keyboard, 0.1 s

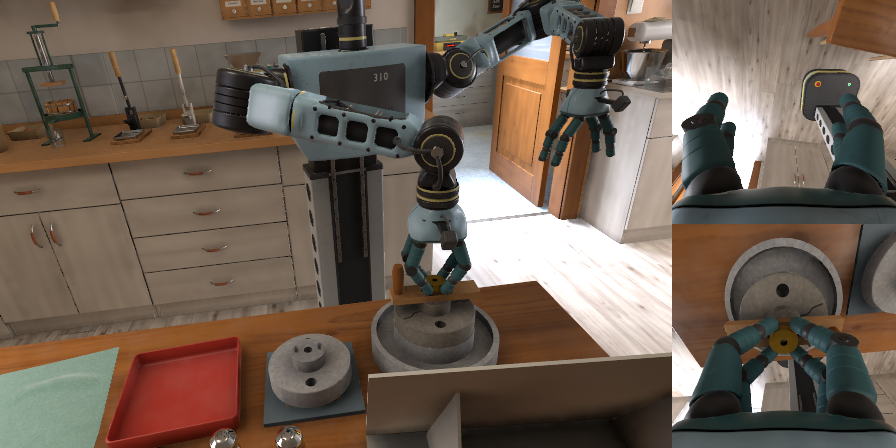R 129 385 573, 0 100 0, -100 0 0, 11, tips 18 -13 131, 19 14 131, -19 15 132, -19 -15 132. L 482 289 865, 0 100 0, -96 0 -27, 112, tips 19 66 131, 19 -66 131, -19 -66 131, -19 66 131. Base. Camera 1288, -3 43 90, 100 7 0

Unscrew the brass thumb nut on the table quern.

R> x9 thumb 0 1 0 index 0 -1 0 middle 0 3 -1
